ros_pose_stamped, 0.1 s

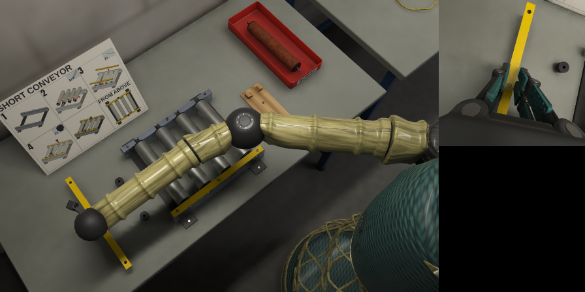R 956 217 67, 37 -21 -91, -52 -86 -1, 20. Base. Camera 457 398 1371, 15 -38 -91, -94 -35 -1
pose: {position: {x: 0.9557, y: 0.2167, z: 0.0670}, orientation: {x: 0.940, y: -0.262, z: 0.210, w: 0.054}}
gripper: {position: 0.0196}
base: {forward: 0.0000, left: 0.0000, turn_left: 0.000}

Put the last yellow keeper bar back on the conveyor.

pose: {position: {x: 0.9555, y: 0.2171, z: 0.0713}, orientation: {x: 0.940, y: -0.262, z: 0.210, w: 0.055}}
gripper: {position: 0.0000}
